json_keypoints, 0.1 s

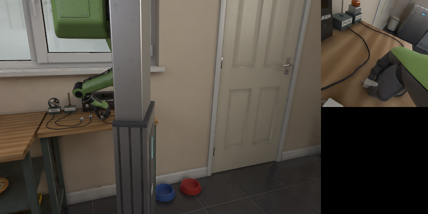R 170 -434 776, 9 -23 -97, -90 -43 2, 10, tips 15 35 124, 24 60 125, 6 60 125, -10 41 61. Base. Camera -244 736 1195, 6 -96 -28, -100 -6 1
{"arm": {"points": [159.3, -406.7, 892.7, 183.1, -427.8, 776.1, 156.0, -440.8, 776.7], "thumb": [15.2, 35.0, 123.9], "index": [23.9, 60.2, 125.0], "middle": [6.2, 59.8, 124.9], "ring": [-10.0, 40.5, 61.0]}, "base": [0.0, 0.0, 0.000]}

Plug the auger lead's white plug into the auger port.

{"arm": {"points": [159.3, -407.7, 894.5, 178.6, -431.2, 778.0, 160.6, -439.8, 778.5], "thumb": [17.1, 52.0, 117.9], "index": [22.6, 52.3, 122.3], "middle": [5.6, 50.4, 121.2], "ring": [-10.0, 40.5, 59.0]}}
